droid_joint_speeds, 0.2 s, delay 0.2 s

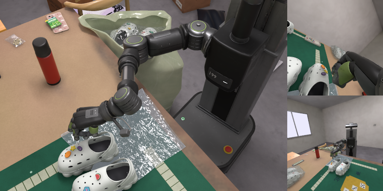R joints 86 38 108 81 28 91 -98, 661 -197 137, 34 -14 -93, 65 -68 34, 0, tips 25 48 78, 21 56 111, 6 50 74, -12 46 65, -28 44 61. Torso joints 479. Camera 878 260 982, -46 -39 -80, -65 76 1

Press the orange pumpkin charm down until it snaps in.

[-0.05, -0.16, -0.09, -0.20, -0.07, -0.08, 0.11, 1.00, -0.003, -0.006, -0.007, 0.000, 0.000, 0.000, 0.000, 0.000, 0.000, 0.000, 0.000, 0.000, 0.000, 0.000, 0.000, 0.000]
